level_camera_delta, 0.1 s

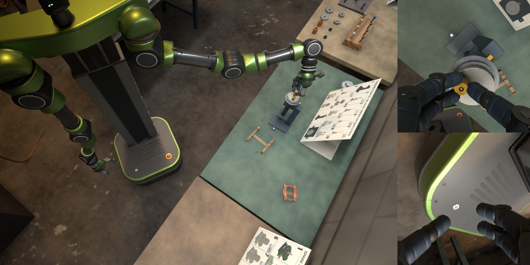R -644 1638 464, 47 84 26, 22 -40 89, 29, tips 0 -24 145, 12 23 147, -12 23 146. L 474 1019 667, 0 100 0, 8 0 -100, 6, tips 0 12 145, 12 -10 146, -12 -11 146. Base. Camera 2042, -2 92 40, 100 2 0

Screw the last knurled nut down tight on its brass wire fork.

R500500500500500500499i500500500m500500500 L501499500500495500507t500504501i500494501m500495501 B500500500
